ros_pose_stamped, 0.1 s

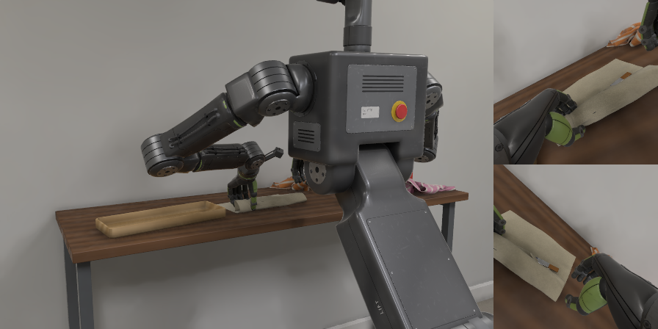R 466 -157 74, -2 4 -100, 99 16 -1, 34, tips 15 22 124, 21 71 125, 4 72 125, -13 70 121, -27 72 109. L 439 61 18, 7 -23 -97, -100 -2 -7, 21, tips 16 -32 124, 21 -72 125, 4 -63 126, -13 -63 121, -28 -65 109. Base. Camera -835 729 376, 88 -45 -16, -46 -89 0
right_pose: {position: {x: 0.4662, y: -0.1572, z: 0.0735}, orientation: {x: -0.650, y: -0.760, z: -0.008, w: 0.020}}
right_gripper: {position: 0.0340}
right_thumb: {thumb_x: 0.0150, thumb_y: 0.0224, thumb_z: 0.1242}
right_index: {index_x: 0.0207, index_y: 0.0709, index_z: 0.1254}
right_middle: {middle_x: 0.0040, middle_y: 0.0720, middle_z: 0.1253}
right_ring: {ring_x: -0.0127, ring_y: 0.0703, ring_z: 0.1214}
right_little: {little_x: -0.0272, little_y: 0.0721, little_z: 0.1089}
left_pose: {position: {x: 0.4386, y: 0.0615, z: 0.0179}, orientation: {x: 0.706, y: -0.697, z: 0.109, w: 0.059}}
left_gripper: {position: 0.0210}
left_thumb: {thumb_x: 0.0164, thumb_y: -0.0316, thumb_z: 0.1241}
left_index: {index_x: 0.0211, index_y: -0.0718, index_z: 0.1245}
left_middle: {middle_x: 0.0035, middle_y: -0.0635, middle_z: 0.1257}
left_ring: {ring_x: -0.0130, ring_y: -0.0634, ring_z: 0.1213}
left_little: {little_x: -0.0280, little_y: -0.0648, little_z: 0.1093}
base: {forward: 0.0000, left: 0.0000, turn_left: 0.000}

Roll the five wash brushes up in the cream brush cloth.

right_pose: {position: {x: 0.4750, y: -0.1478, z: 0.0621}, orientation: {x: -0.653, y: -0.757, z: -0.002, w: 0.008}}
right_gripper: {position: 0.0321}
right_thumb: {thumb_x: 0.0150, thumb_y: 0.0258, thumb_z: 0.1237}
right_index: {index_x: 0.0207, index_y: 0.0691, index_z: 0.1249}
right_middle: {middle_x: 0.0040, middle_y: 0.0710, middle_z: 0.1253}
right_ring: {ring_x: -0.0127, ring_y: 0.0697, ring_z: 0.1214}
right_little: {little_x: -0.0272, little_y: 0.0715, little_z: 0.1089}
left_pose: {position: {x: 0.4383, y: 0.0610, z: 0.0165}, orientation: {x: 0.706, y: -0.697, z: 0.109, w: 0.060}}
left_gripper: {position: 0.0064}
left_thumb: {thumb_x: 0.0156, thumb_y: -0.0418, thumb_z: 0.1212}
left_index: {index_x: 0.0211, index_y: -0.0695, index_z: 0.1242}
left_middle: {middle_x: 0.0043, middle_y: -0.0576, middle_z: 0.1245}
left_ring: {ring_x: -0.0130, ring_y: -0.0630, ring_z: 0.1212}
